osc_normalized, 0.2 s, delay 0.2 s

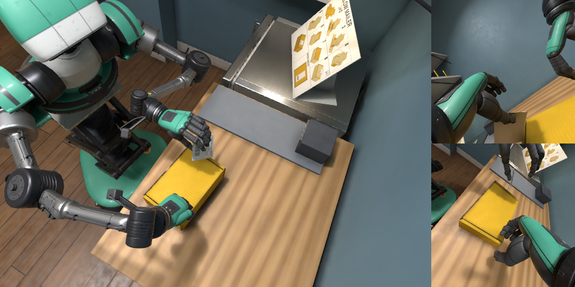R 628 -173 987, 0 -17 -99, 1 99 -17, 39, tips 15 20 125, 21 74 125, 4 74 125, -13 75 122, -28 77 109. L 572 26 1050, 78 12 -62, -62 -2 -79, 56, tips 15 -3 126, 21 -74 125, 4 -76 125, -12 -74 122, -27 -76 109. Base. Camera 792 -258 1724, -24 42 -87, 80 59 6

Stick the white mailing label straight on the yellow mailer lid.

[0.000, 0.000, 0.000, 0.000, 0.000, 0.000, 0.18, 0.000, 0.000, 0.000, 0.000, 0.000, 0.000, 0.000, 0.000, 0.000, 0.000, 0.000, 0.000, 0.000, 0.000, 0.000, -0.035, -0.168, -0.024, 0.024, -0.025, 0.038, 0.63, 0.000, 0.013, 0.006, 0.000, -0.006, 0.005, 0.000, -0.007, 0.004, 0.000, 0.000, 0.000, 0.000, 0.000, 0.000, 0.000, 0.000, 0.000]
